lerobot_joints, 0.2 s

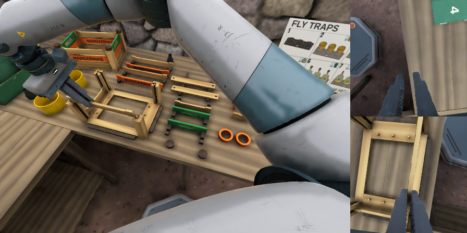R joints 106 -13 -103 76 -74 91 30, 549 157 157, 6 -23 -97, -81 56 -18, 7. L joints 115 83 -94 132 -74 104 16, 381 436 218, 0 0 -100, 57 82 0, 18. Torso joints 684. Base. Head -18 54. Camera 124 -19 559, 55 -19 -81, -32 -95 0
{"right_j1.pos": 106.5, "right_j2.pos": -12.5, "right_j3.pos": -103.3, "right_j4.pos": 75.7, "right_j5.pos": -74.5, "right_j6.pos": 90.8, "right_j7.pos": 30.1, "right_grip.pos": 5, "left_j1.pos": 115.3, "left_j2.pos": 83.5, "left_j3.pos": -94.3, "left_j4.pos": 131.7, "left_j5.pos": -73.9, "left_j6.pos": 103.6, "left_j7.pos": 15.5, "left_grip.pos": 14, "t1.pos": 683.8, "forward.pos": 0.0, "left.pos": 0.0, "turn_left.pos": 0.0, "pan.pos": -18.5, "tilt.pos": 54.3}

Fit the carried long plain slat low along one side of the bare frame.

{"right_j1.pos": 106.3, "right_j2.pos": -12.2, "right_j3.pos": -103.2, "right_j4.pos": 76.7, "right_j5.pos": -74.9, "right_j6.pos": 89.7, "right_j7.pos": 30.9, "right_grip.pos": 0, "left_j1.pos": 115.3, "left_j2.pos": 83.5, "left_j3.pos": -94.3, "left_j4.pos": 131.7, "left_j5.pos": -74.0, "left_j6.pos": 103.6, "left_j7.pos": 15.5, "left_grip.pos": 14, "t1.pos": 683.8, "forward.pos": -0.1, "left.pos": 0.0, "turn_left.pos": 0.0, "pan.pos": -18.5, "tilt.pos": 54.3}
